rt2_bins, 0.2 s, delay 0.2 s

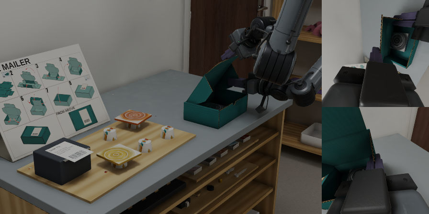R 447 -48 952, 99 -4 -9, -4 -100 -3, 6. L 425 43 1072, 75 -17 -64, -62 13 -77, 0. Base. Camera -485 1524 1548, 59 -72 -36, -77 -63 1

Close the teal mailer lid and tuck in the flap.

0 128 128 128 128 128 128 255 127 128 115 125 113 128 255 128 128 128
